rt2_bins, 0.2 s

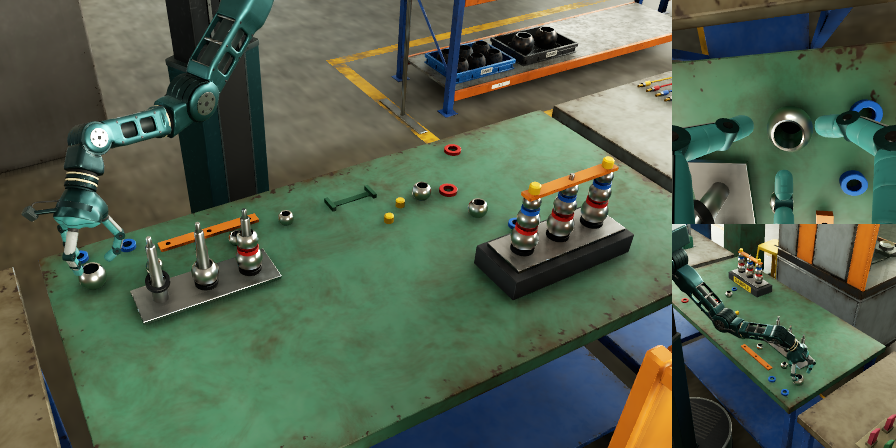R 112 -618 886, 5 -17 -98, -50 85 -17, 64, tips 0 -40 147, 35 20 147, -35 20 147. Base. Camera 1148 -1167 1806, -47 63 -62, 80 60 0

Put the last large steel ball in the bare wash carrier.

0 128 128 116 128 128 128 145 128 128 128 128 128 128 128 128 128 128 128 128
